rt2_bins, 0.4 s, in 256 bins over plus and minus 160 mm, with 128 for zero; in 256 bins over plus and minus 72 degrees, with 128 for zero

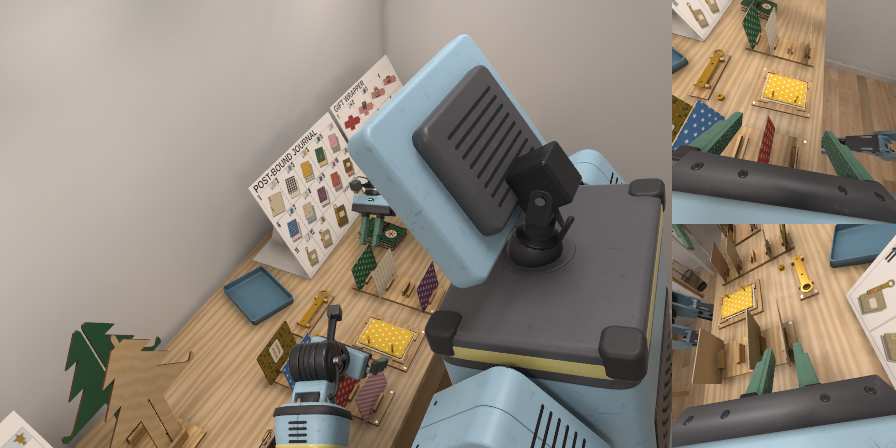R 506 -379 92, -14 70 -70, 98 -2 -21, 26. L 366 -15 130, 0 -70 -71, -100 0 1, 110. Base. Camera 21 598 1056, 40 -66 -64, -89 -46 -7

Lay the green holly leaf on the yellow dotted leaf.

0 126 133 115 128 128 128 195 128 128 128 128 128 128 0 128 128 128
